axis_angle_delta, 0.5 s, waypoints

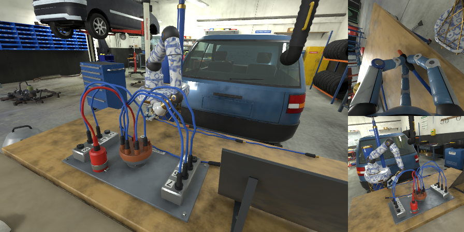R 312 103 24, 1 -78 -63, 1 63 -78, 8, tips 0 -10 143, 12 4 145, -12 5 144. Base. Camera 1091 631 432, -84 -37 -39, -42 91 3

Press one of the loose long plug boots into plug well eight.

position: 0.0 -0.1 1.9; rotation: -0.30 0.06 -0.95 1.0; gripper: 0.0; thumb: 0.0 0.6 -0.3; index: -1.5 -0.7 -0.9; middle: 1.4 -0.7 -0.8
base: 0.0 0.0 0.0
